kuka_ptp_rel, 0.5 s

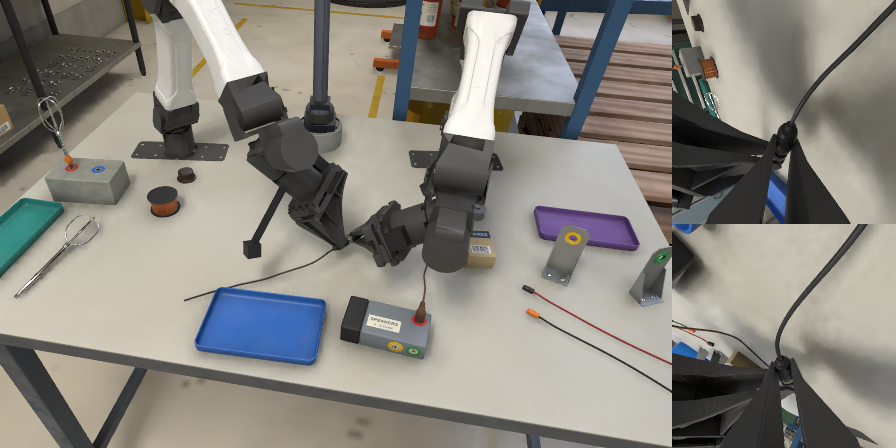R joints 39 19 111 17 56 -94, 384 41 43, 0 72 -70, -59 -56 -58, 13. L joints 15 31 98 48 34 -15, 365 78 43, -19 -81 -56, 43 44 -79, 14. Camera 969 29 578, -76 1 -65, -1 100 3

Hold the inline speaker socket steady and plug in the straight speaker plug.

R: PTP_REL {A1 0.37, A2 -0.08, A3 0.30, A4 -0.65, A5 -0.01, A6 0.83}
R: GRIP(2.5)
L: GRIP(3.8)
